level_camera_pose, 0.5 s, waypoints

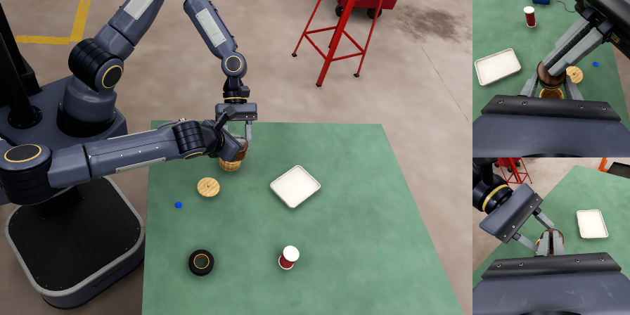R 108 776 650, 58 60 55, 68 0 -73, 7. L 109 817 662, 12 64 -76, -99 2 -14, 51. Camera 1763, 10 79 60, 99 -13 0
R527694413558560555568500427007 L527704415512564424401502486051

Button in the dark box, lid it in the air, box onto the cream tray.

R526694412557563553568500427000 L527704415512564424401502486041
